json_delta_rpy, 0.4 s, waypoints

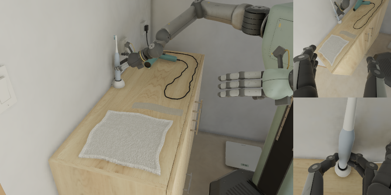R 564 -645 117, 64 -60 -48, -65 -76 7, 20, tips 0 -15 143, 23 103 128, 0 23 144, -23 19 144. L 463 65 305, 16 -81 -56, -90 12 -43, 126, tips 0 76 145, 23 -74 147, 0 -74 147, -23 -74 147. Camera 980 452 655, -40 -75 -53, -88 48 0

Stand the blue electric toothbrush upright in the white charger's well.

{"right": {"position": {"x": -0.1, "y": 0.2, "z": -10.3}, "rotation": {"roll": 0.2, "pitch": -0.1, "yaw": -0.1}, "grip": 0.05, "thumb": {"thumb_x": 0.0, "thumb_y": 22.8, "thumb_z": -12.2}, "index": {"index_x": 0.0, "index_y": -0.2, "index_z": 0.2}, "middle": {"middle_x": 0.0, "middle_y": -18.5, "middle_z": -7.1}, "ring": {"ring_x": 0.0, "ring_y": -16.2, "ring_z": -6.9}}, "left": {"position": {"x": -0.1, "y": 0.6, "z": -0.1}, "rotation": {"roll": -0.1, "pitch": -0.1, "yaw": 0.0}}}
